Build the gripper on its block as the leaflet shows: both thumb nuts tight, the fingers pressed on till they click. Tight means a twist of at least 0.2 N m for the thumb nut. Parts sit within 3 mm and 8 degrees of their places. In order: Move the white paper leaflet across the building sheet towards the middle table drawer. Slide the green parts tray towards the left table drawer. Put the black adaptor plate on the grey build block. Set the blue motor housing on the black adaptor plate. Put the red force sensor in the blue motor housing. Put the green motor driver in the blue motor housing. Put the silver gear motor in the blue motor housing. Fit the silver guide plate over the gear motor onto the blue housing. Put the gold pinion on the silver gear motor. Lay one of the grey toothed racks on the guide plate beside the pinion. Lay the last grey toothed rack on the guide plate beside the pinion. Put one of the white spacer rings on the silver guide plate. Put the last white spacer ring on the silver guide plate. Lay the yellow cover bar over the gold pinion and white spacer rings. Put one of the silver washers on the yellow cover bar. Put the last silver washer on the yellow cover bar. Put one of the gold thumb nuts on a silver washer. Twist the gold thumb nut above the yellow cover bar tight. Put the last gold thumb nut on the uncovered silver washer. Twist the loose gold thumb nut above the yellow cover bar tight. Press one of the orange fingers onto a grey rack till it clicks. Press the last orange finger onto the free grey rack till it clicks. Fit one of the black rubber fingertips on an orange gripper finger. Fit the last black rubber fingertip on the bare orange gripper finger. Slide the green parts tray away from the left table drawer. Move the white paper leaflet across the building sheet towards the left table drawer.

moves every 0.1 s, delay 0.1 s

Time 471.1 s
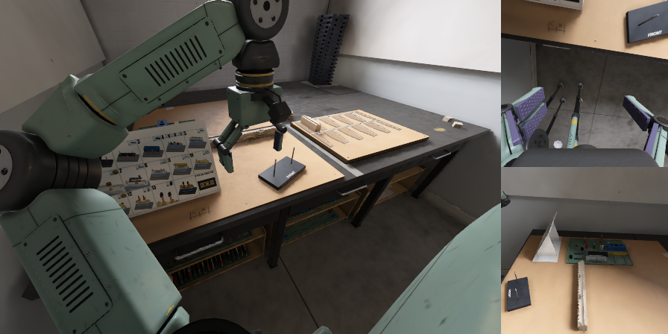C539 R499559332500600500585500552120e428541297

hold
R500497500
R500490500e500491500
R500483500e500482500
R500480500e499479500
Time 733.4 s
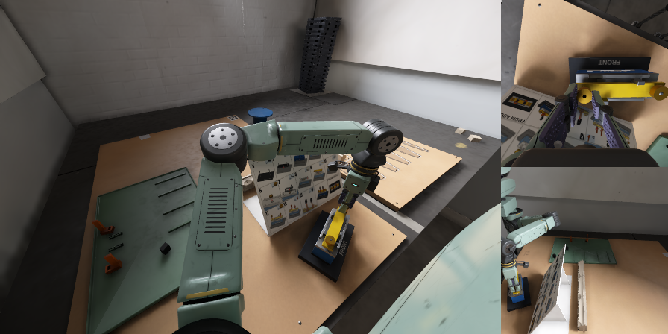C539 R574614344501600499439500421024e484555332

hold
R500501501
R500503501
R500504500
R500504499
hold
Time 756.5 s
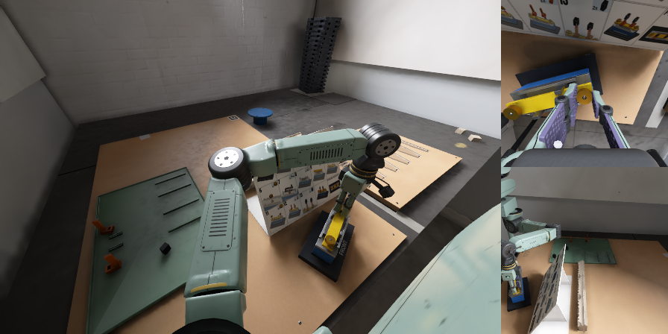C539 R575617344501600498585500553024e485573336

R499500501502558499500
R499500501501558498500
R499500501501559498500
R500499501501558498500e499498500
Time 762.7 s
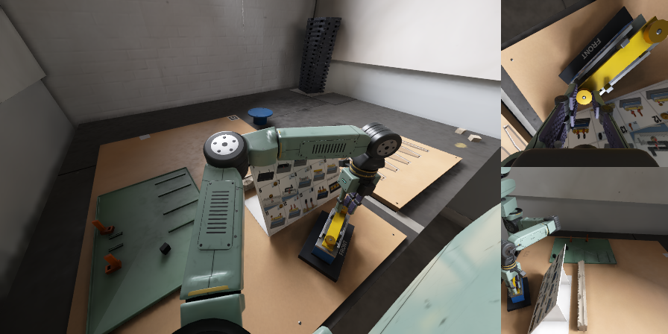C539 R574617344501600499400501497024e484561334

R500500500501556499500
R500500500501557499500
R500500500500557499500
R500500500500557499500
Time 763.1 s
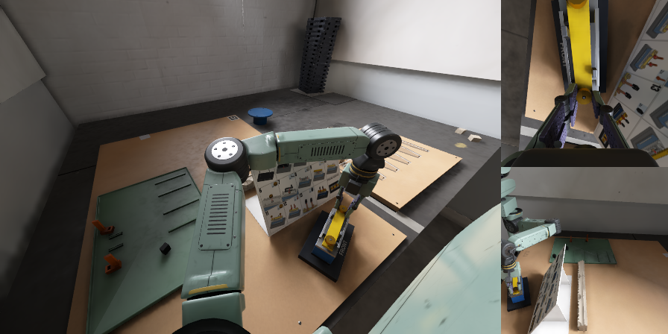C539 R574617344501600499432501574024e484565335

R500500499501556499500
R500500499501557499500e499512502
R500500500500558499500
R500500500501558500500
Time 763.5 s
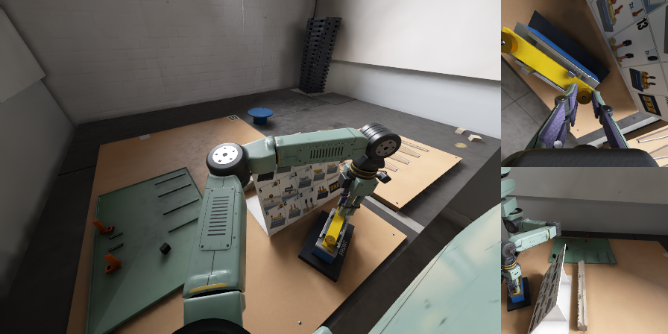C539 R574617344502600499511501599024e484569336

R499500500501557499500
R499500500501557499500
R499500501501557500500e500498500
R499500501502557500500e499493499
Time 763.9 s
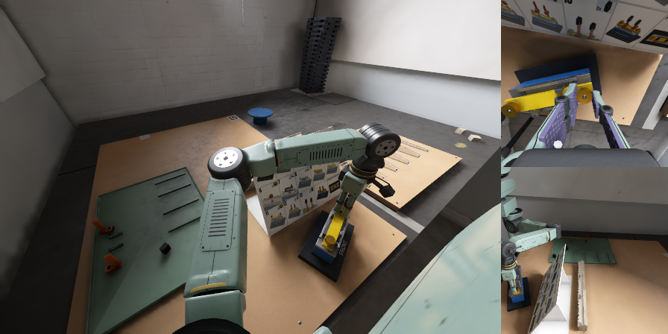C539 R575617344502600498582499557024e485573336

R500500501502558499500
R500500499501559499500
R499500500501558500500
R500500501501557500500e499495499
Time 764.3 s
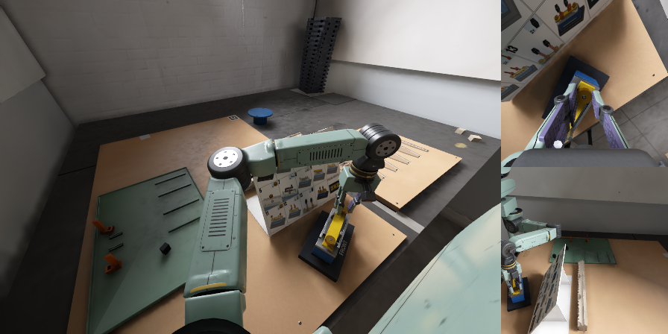C539 R574617343502600499597498474025e485573336

R500500500501557499500e499492499
R499500499501557499500
R500500500500547500500
R501500500500529500500
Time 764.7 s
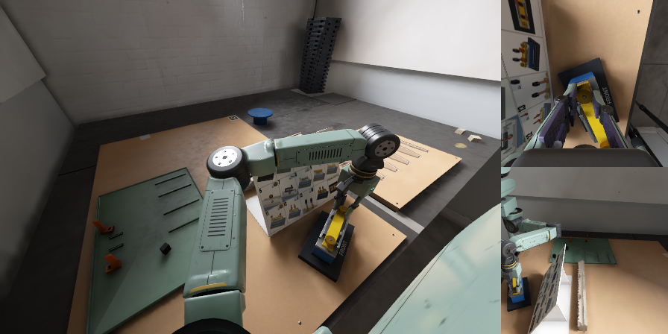C539 R574617344502600499546498411025e484572336

R501500500500516500500
R499500500500507500500
hold
hold
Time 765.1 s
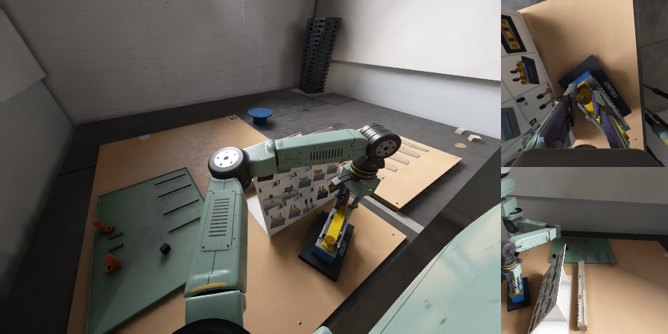C539 R574617344502600499527498404024e485573336

R499500500500500500514
R499500500500500500506
R500500500
hold
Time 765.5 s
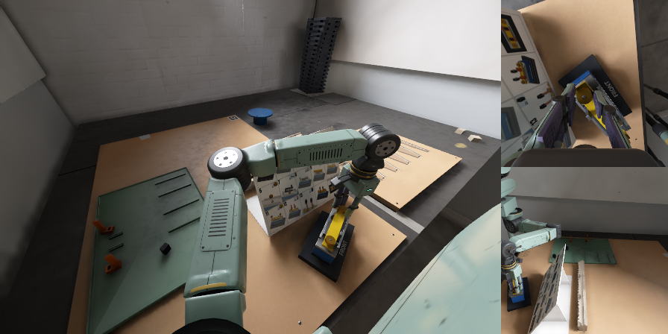C539 R574617344502600499527499404030e485573336

R500500500500497500500
R500500500499478500500
R500500500499458500500
R500500500499450501500
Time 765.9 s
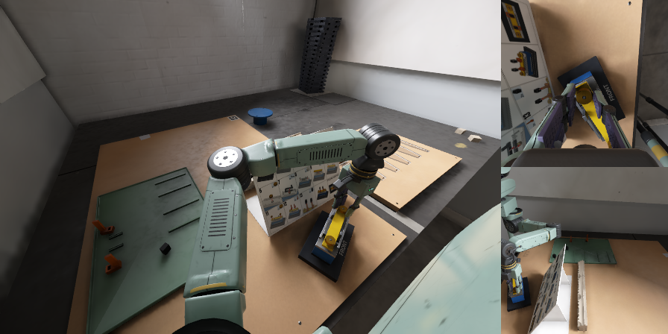C539 R574617344502600499548498412030e485572336

R500500500499448501500
R501500500499448501500
R500500500499448500500
R500500500499448500500
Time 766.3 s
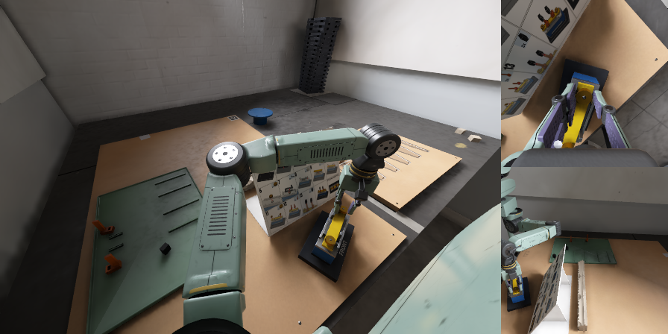C539 R575617344501600499596498473030e484569335

R500500500499448501500
R500500500499448501500
R500500500500452500483
R500500500500470500500
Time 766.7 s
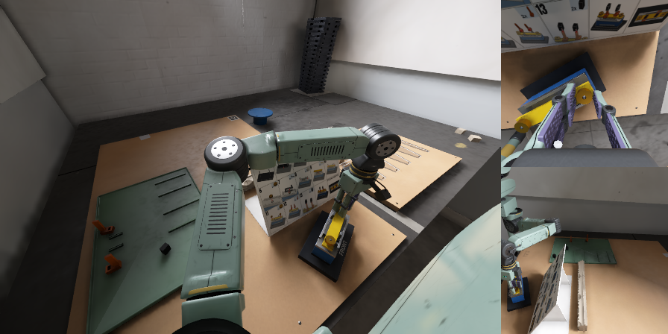C539 R574617344502600499587499549030e484565335

hold
hold
R499500500500500500500
hold
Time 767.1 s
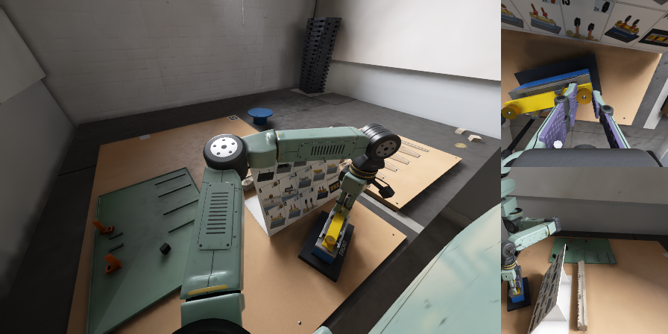C539 R575617344502600499577499564025e484563334

hold
hold
R500500500500504500500
R500500500500521500500
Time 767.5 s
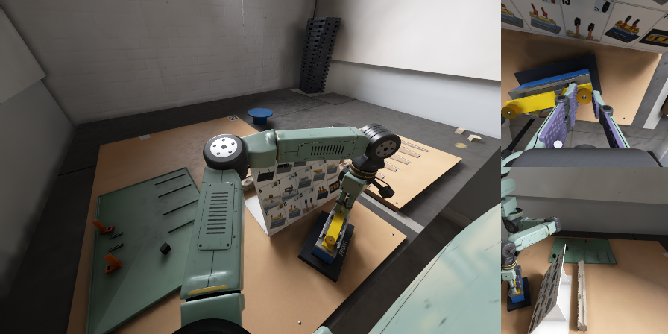C539 R575617344502600499577499563024e484563334

R499500500501540500500
R499500501501549499500
R500500500501552499500
R500500499501552500500
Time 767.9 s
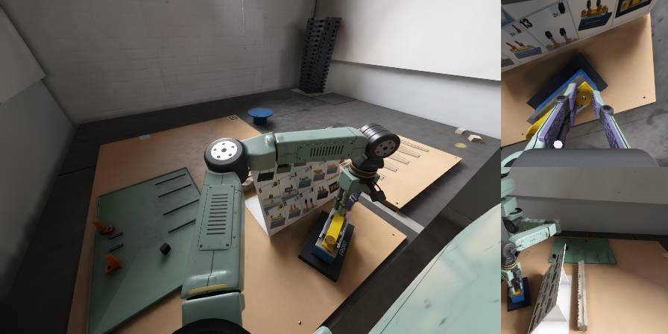C539 R574617344502600499599498510025e484566335

R500500500501550500500
R500500501501550499500
R500500500501551499500
R499500499501552500500
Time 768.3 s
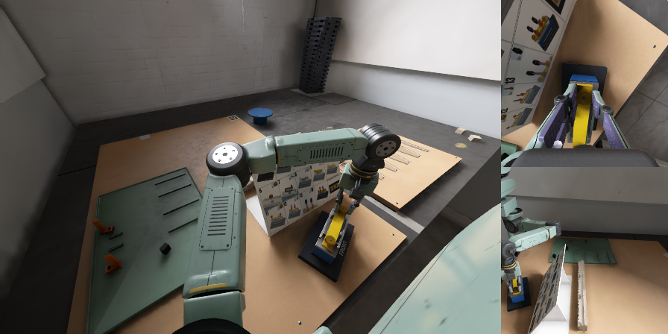C539 R575617344502600499579498439025e484569335

R500500500500548500500
R501500501500535499500
R501500500500521499500
R500500500500511500500
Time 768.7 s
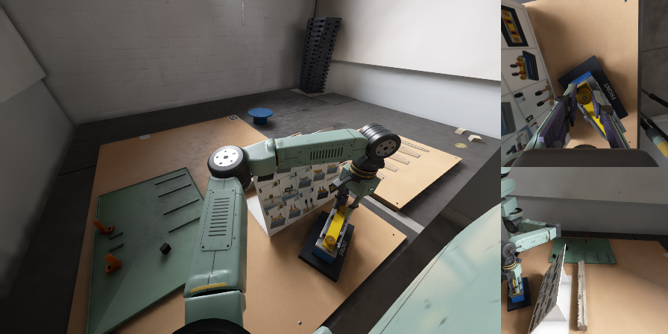C539 R575617344502600499531498405025e485572336

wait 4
R499500500
R499501500
hold
hold
R499501500500505500500
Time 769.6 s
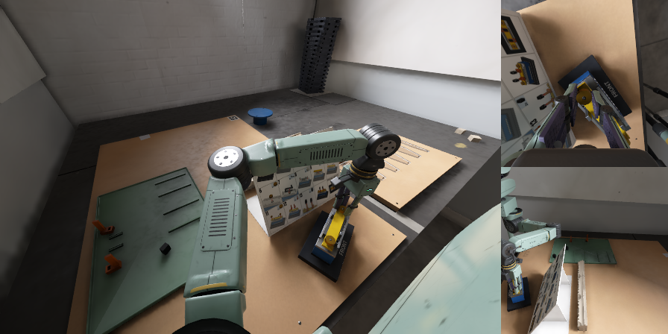C539 R575617344501600499526498403024e485572336

R499501500500509500500
R499501501500508500500
R499501501500506500500
hold
